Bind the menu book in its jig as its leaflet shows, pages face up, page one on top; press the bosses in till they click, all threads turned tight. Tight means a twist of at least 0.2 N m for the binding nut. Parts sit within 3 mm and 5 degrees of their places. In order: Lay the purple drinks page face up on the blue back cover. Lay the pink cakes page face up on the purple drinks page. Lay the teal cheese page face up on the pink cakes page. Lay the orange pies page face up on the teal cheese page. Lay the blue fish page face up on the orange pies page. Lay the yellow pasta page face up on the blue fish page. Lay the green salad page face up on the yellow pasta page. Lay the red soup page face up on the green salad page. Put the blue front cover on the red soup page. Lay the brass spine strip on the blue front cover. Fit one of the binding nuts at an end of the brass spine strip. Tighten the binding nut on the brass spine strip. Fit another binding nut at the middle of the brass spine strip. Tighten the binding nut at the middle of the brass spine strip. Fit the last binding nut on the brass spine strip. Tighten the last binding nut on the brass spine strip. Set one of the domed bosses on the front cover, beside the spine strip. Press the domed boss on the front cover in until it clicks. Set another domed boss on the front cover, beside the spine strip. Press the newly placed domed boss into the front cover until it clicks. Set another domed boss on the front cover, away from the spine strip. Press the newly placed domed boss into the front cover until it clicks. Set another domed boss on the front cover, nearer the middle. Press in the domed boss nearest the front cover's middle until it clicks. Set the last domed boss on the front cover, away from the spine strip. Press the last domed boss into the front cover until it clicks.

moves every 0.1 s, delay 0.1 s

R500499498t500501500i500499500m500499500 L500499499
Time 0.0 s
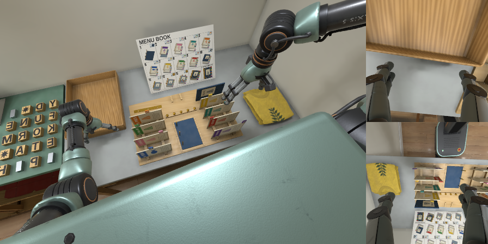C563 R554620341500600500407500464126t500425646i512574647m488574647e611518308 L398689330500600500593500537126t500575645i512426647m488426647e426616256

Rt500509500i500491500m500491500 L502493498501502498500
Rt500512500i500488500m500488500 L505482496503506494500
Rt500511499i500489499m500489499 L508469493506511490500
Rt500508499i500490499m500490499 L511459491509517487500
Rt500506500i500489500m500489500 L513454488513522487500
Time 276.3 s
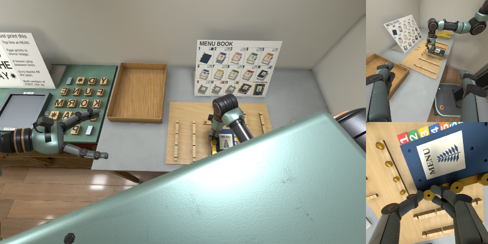C563 R537685332500600500451500413013t500486644i512515645m488516646e569625259 L434614300581550532537500407126t500575645i512426647m488426647e394610207

R502499498500556500500
R501499498500558500500
R501498498501557500500
R501498498501558500500
R500498499501558500500
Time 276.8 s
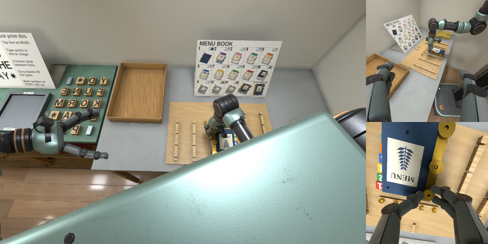C563 R538685331500600500400500498013t500486644i512515646m488516646e569625258 L434614300581550532537500407126t500575645i512426647m488426647e394610207

R500498499500557500500
R500498499500557501500
R500498499500557500500
R500498499501557500500
R500498500501557500500
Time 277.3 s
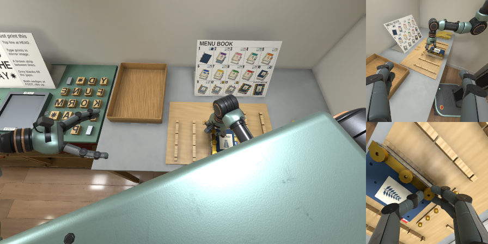C563 R537685331500600500450500587012t500486644i512515646m488516646e569625258 L434614300581550532537500407126t500575645i512426647m488426647e394610207

R500498500500556500500
R500498500500557500500
R500498500500556500500
R500498500500555500500
R501498500500545500500
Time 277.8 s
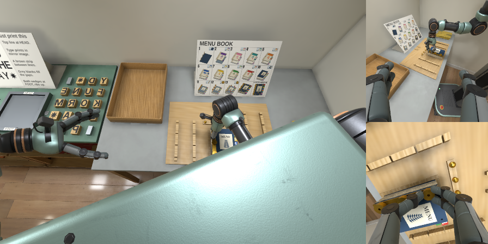C563 R536685331500600500549500587013t500486644i512515645m488516646e568625258 L434614300581550532537500407126t500575645i512426647m488426647e394610207

R501498500501534500500
R501498500501528500500
R502499500500527500500
R502499500500527500500
R502499500500525500500
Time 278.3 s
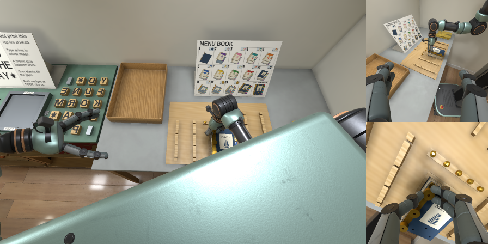C563 R536685331500600500587500549013t500486644i512515645m488516646e568625258 L434614300581550532537500407126t500575645i512426647m488426647e394610207

R502499500500520500500
R502499500500513500500
R502499499500510500500
R502499499500509500500i500481492m500478490
R502499499500509500500
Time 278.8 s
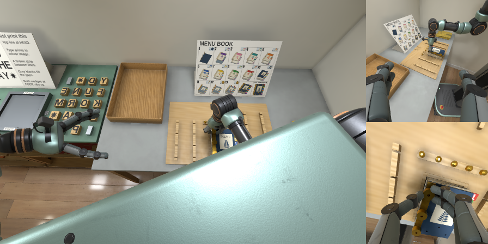C563 R536685331500600500597500525013t500486644i512515645m488516646e568625258 L434614300581550532537500407126t500575645i512426647m488426647e394610207

R502499499500510500500
R502499499500510500500
R502499499500509500500
R501499499500497500500
Ri500484493m500476489
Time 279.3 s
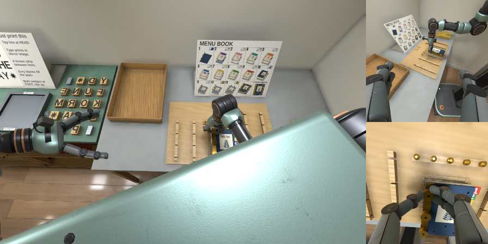C563 R536685332500600500599500514011t500486644i512511644m488517646e568625258 L434614300581550532537500407126t500575645i512426647m488426647e394610206

Ri500488495m500475489
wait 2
Rt500515493i500493497m500485494
Rt500501500i500499500m500498500
Rt500499500i500501500m500501500
Rt500498500i500502500m500502500
Rt500497499i500503499m500503499
Rt500493500i500509501m500507500
Rt500488500i500516501m500510500
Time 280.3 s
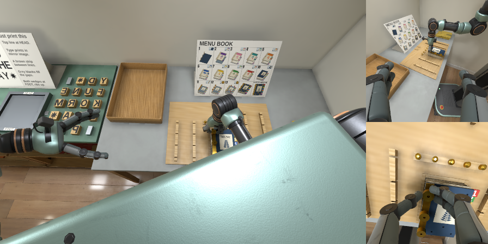C563 R536684332500600500598500517019t500481645i512514645m488521646e568625258 L434614300581550532537500407126t500575645i512426647m488426647e394610207

Rt500491500i500517501m500506500
Rt500495500i500509501
Ri500502500
Ri500499500
R501497499
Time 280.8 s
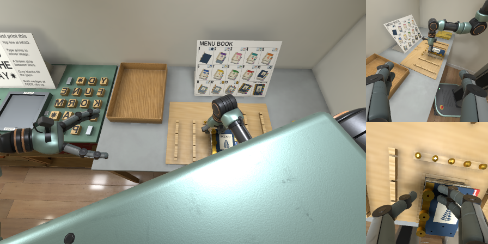C563 R536684332500600500598500517040t500471645i512529646m488528646e568625258 L434614300581550532537500407126t500575645i512426647m488426647e394610207

R500491500500498500500
R500480501500494500500
R498477506500484500500
R495486512500469500500
R493496517500460500500
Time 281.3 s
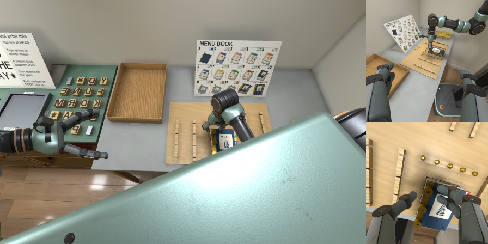C563 R535677335500600500591500542040t500471645i512529646m488528646e567626262 L434614301581550532537500407126t500575645i512426647m488426647e394610207

R493499518500456500500
R494499516500460500500
R496499511500469500500
R497499507500479500500
hold
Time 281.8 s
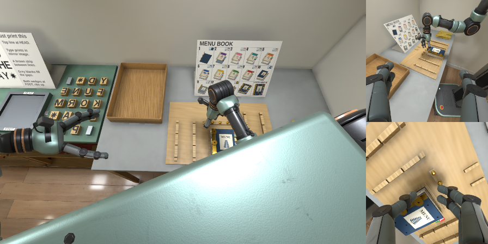C563 R532677342500600500549500587040t500471645i512529646m488528646e563626269 L434614300581550532537500407126t500575645i512426647m488426647e394610207

R500500500500498500500
hold
hold
Rt500498501i500501501m500502501
Rt500488504i500511503m500512503
Rt500473505i500525504m500528504
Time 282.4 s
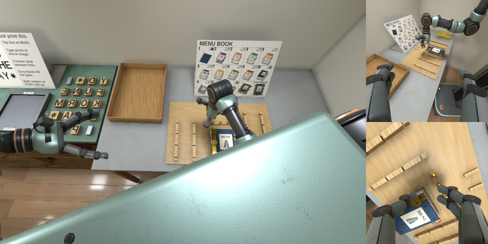C563 R532677342500600500547500588047t500467647i512532648m488531648e562626269 L434614300581550532537500407126t500575645i512426647m488426647e394610207

Rt500462500i500538500m500534501
Rt500467497m500530498
Ri500521496m500521496
Rt500491497
hold
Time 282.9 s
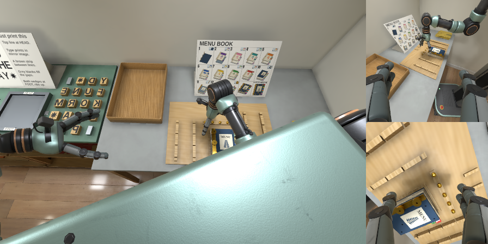C563 R532677342500600500547500588126t500426646i512572647m488572647e562626269 L434614300581550532537500407126t500575645i512426647m488426647e394610207

hold
R501492500t500507500i500492500m500493500
R501486500t500512500i500488500m500488500
R500485502500496500500t500512500i500489500m500489500
R499488504500492500500t500509499i500489499m500490499
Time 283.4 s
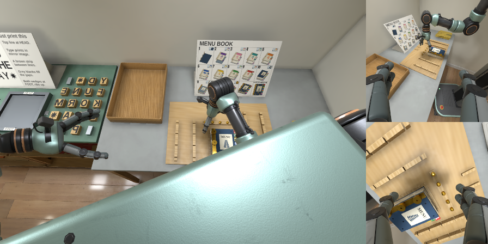C563 R531673343500600500545500589109t500436646i512562647m488562647e563626270 L434614300581550532537500407126t500575645i512426647m488426647e394610207

R498493506500490500500t500506500i500489500m500490500
R498497508500488500500t500505500i500489500m500489500
R498499508500487500500t500506500i500488499m500488500
R498500507500487500500t500507500i500488495m500489497
R499502505500487500500t500508500i500488490m500489492
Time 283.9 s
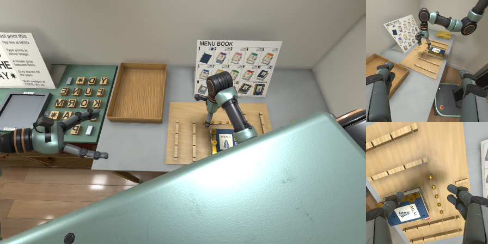C563 R530671347500600500525500597081t500446646i512544645m488545646e561626274 L434614300581550532537500407126t500575645i512426647m488426647e394610207

R499504503500487501500t500508500i500487486m500487485
R500506502501488501500t500509496i500489489m500488487
R500507501501488500500t500509493i500490494m500489492
R500507500500487500500t500509489i500491498m500490497
R500507501500487500500t500512487i500488499m500488499
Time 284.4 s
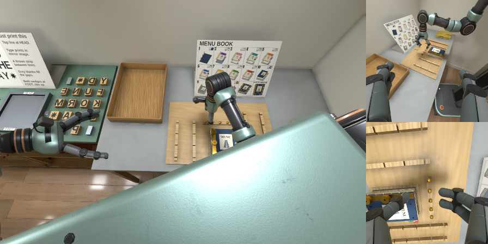C563 R530675348500600500501500600048t500461639i512526631m488526631e560626275 L434614300581550532537500407126t500575645i512426647m488426647e394610207

R501507501500488500500t500511491i500495500m500495500
R500507500500488500500t500508495i500495500m500495500
R500508500500487500500t500506499i500497500m500497500
R500508500500487500500t500505500m500497500
R500508500501487500500t500508500
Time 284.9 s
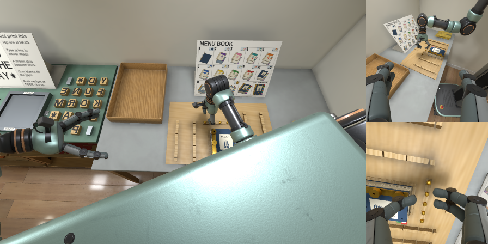C563 R529679349500600500477500597026t500474630i512517631m488518631e559626275 L434614300581550532537500407126t500575645i512426647m488426647e394610207

R501508500501487500500
R501508500500487500500t500505500
R501507500500488500500t500501499i500498499m500498499
R500508500500488500500t500504497i500495498m500495498
R501508500500487500500t500501499i500499499m500499499
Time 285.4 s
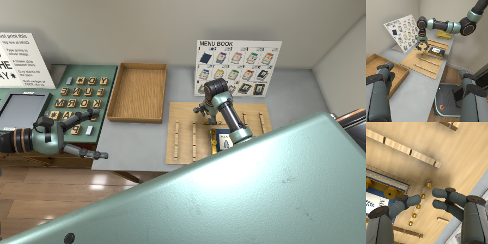C563 R529684349500600500455500589017t500481628i512515630m488516630e558626275 L434614300581550532537500407126t500575645i512426647m488426647e394610207

R501508500500487500500t500501501i500502501m500501501
R500508499500488500500
R500508499501488500500t500500501
R500508500501487501500
R500508500500487501500m500501500
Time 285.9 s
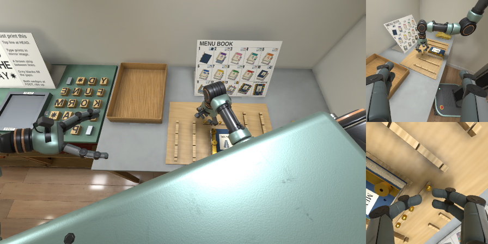C563 R529689349500600500435500576017t500482629i512517631m488516631e558626275 L434614300581550532537500407126t500575645i512426647m488426647e394610207

R501508500500487500500
R501509499500487500500
R500511499500487500500
R500513499500488500500
R500513500500491500500
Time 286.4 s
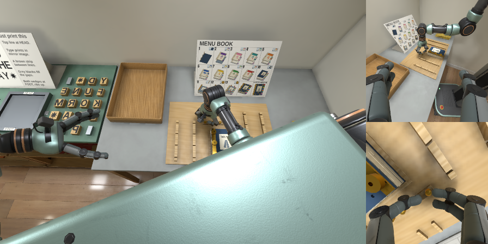C563 R529695349500600500419500558018t500482629i512517631m488517631e557626275 L434614300581550532537500407126t500575645i512426647m488426647e394610207

R501508500
hold
hold
hold
R501502498t500505500i500495500m500495500
R501504499
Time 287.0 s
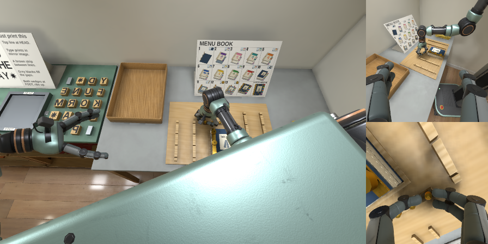C563 R529697350500600500417500555017t500482629i512517631m488517631e557626276 L434614300581550532537500407126t500575645i512426647m488426647e394610207

R500503499i500495500m500495500
R500500499501500500500t500503500i500495500m500495500
Rt500503500i500495500m500495500
Rt500503500i500495500m500495500
Rt500499499i500499499m500499499
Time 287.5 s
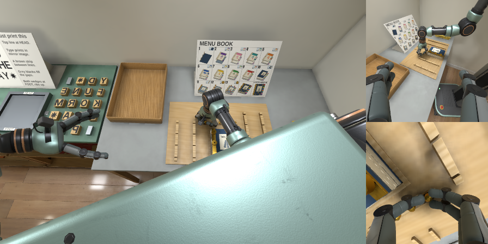C563 R529698349500600501417499555005t500488630i512509631m488510631e556626275 L434614300581550532537500407126t500575645i512426647m488426647e394610207

Rt500501498i500499498m500498498
Rt500503497i500498498m500497497
Rm500497498
hold
Rt500503499m500497499
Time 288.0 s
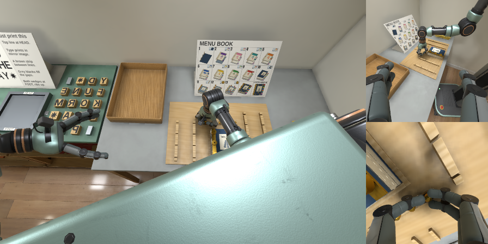C563 R529698349500600500417500555004t500488629i512509630m488510630e556626275 L434614300581550532537500407126t500575645i512426647m488426647e394610206

hold
hold
Ri500497499m500496498
hold
hold
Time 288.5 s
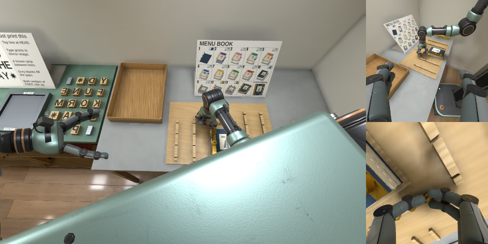C563 R529698349500600501417500555003t500489629i512508630m488510631e556626275 L434614300581550532537500407126t500575645i512426647m488426647e394610207

R501496499
R501491499
R502480498500503500500
R503470497499509500500i500499500m500497499
R508468491499524500500
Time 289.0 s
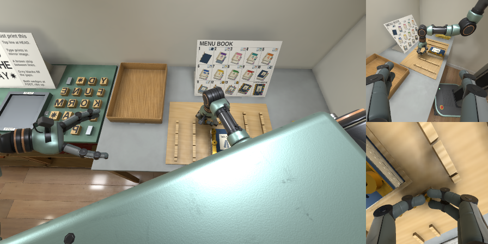C563 R530693349500600500419500558003t500488629i512508630m488509630e558626274 L434614300581550532537500407126t500575645i512426647m488426647e394610207

R514472484500539500500i500498499
R520480479500545500500m500496498
R522488476500546500500
R522499475499546500500
R521507476499544500500t500503499i500497499
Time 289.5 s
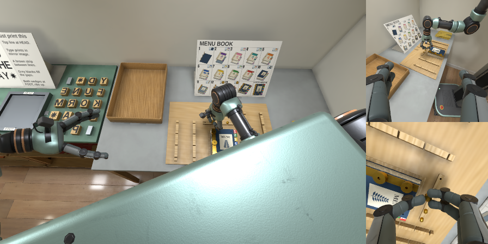C563 R538682339500600500478500598003t500488629i512508630m488509631e571625265 L434614300581550532536500407126t500575645i512426647m488426647e394610207

R517514482500535500500
R511515488500523500500
R505510493500512500500i500498499
Rt500502499m500497498
R501500499
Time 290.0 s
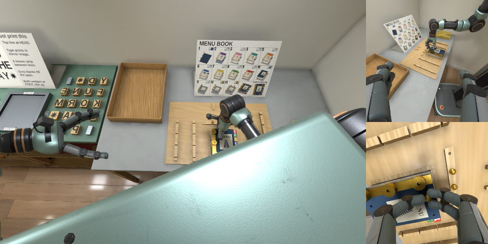C563 R544688332500600500525500597003t500488629i512508631m488509631e577623260 L434614301581550532537500407126t500575645i512426647m488426647e394611207

hold
hold
hold
R500500499
R499501500
R499501500
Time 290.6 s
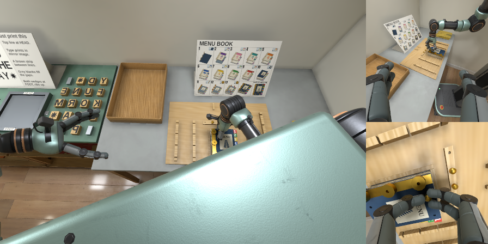C563 R544688332500600500524500597003t500488629i512508631m488509631e577623260 L434614300581550532537500407126t500575645i512426647m488426647e394610207

R500501500
R501502499
R501504499
R500504499
R500499499
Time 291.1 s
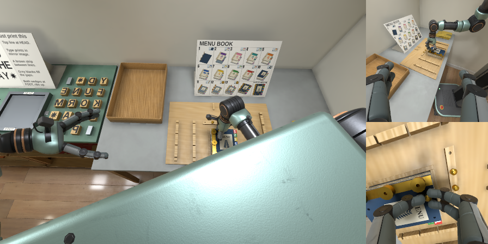C563 R544689333500600500524500597003t500488629i512508630m488509630e576623260 L434614300581550532537500407126t500575645i512426647m488426647e394610207

Rt500503499
hold
hold
Rm500496498
hold
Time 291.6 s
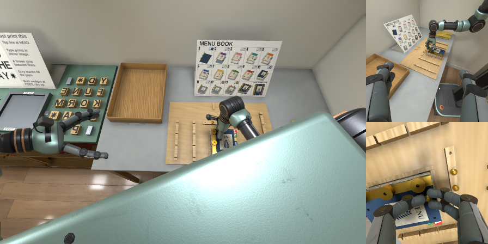C563 R544689333500600500524500597003t500488629i512508630m488509631e576623260 L434614300581550532537500407126t500575645i512426647m488426647e394610207

Rt500502499
Rt500501500i500499500m500498499
Rt500501500i500499500m500499500
Rt500499500i500501500m500501500
Rt500497500i500503500m500503500
Rt500496500i500504500m500504500
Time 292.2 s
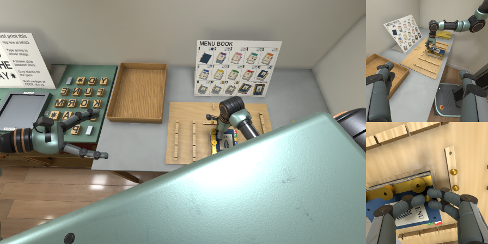C563 R544689333500600500524500597005t500487629i512509631m488510631e576623260 L434614300581550532537500407126t500575645i512426647m488426647e394610207

hold
Rt500499500
Ri500503500m500502500
hold
R500497499
R501495500
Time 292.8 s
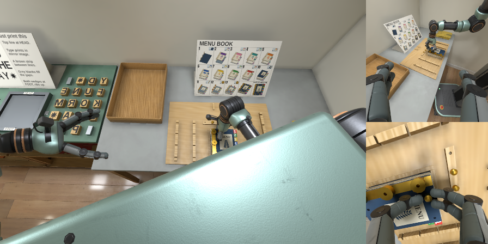C563 R544689333500600500524500597013t500484629i512514631m488515631e576623260 L434614300581550532537500407126t500575645i512426647m488426647e394610207

R501492500501500500500
R502492503
R503495508
R504499511
R502503507
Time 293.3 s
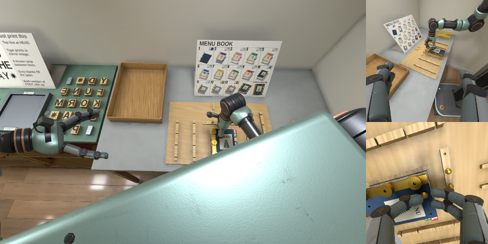C563 R545686336500600500524499597013t500484629i512515631m488515631e578623263 L434614301581550532537500407126t500575645i512426647m488426647e394610207

R501506501
R500508497
R500510497
hold
R501507500t500497505
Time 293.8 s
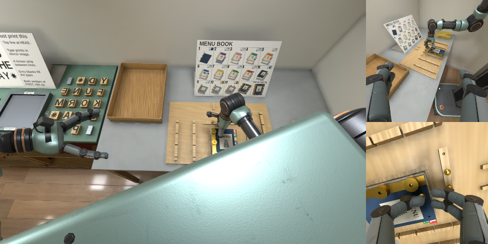C563 R545688336500600500524500597010t500488625i512515631m488515631e577623264 L434614301581550532537500407126t500575645i512426647m488426647e394611208

Rt500495507
hold
R501503501t500491508i500502500m500502500
R501496502t500490509
R500488504500496500500t500489508i500502500
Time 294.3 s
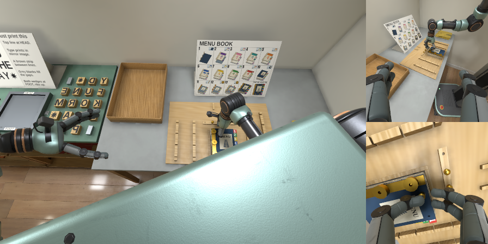C563 R545687337500600500524500597015t500484629i512516631m488516631e577623264 L434614301581550532537500407126t500575645i512426647m488426647e394611207

R497483508500486500500t500491506
R493484514501474500500t500498500
R490495519500461500500t500504497
R490508521500452500500t500505496
R492520518500448500500t500504497
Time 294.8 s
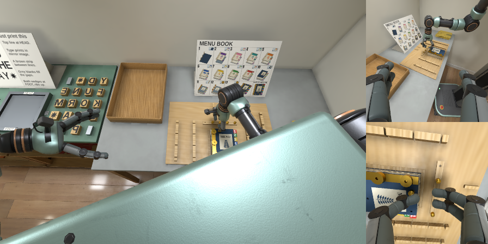C563 R541684345500600500470500595020t500480631i512517631m488517631e572624271 L434614301581550532537500407126t500575645i512426647m488426647e394610207

R494527513500448500500t500502498
R496529508501458500500
R497526505501470500500
R499515502501483500500
R500504500
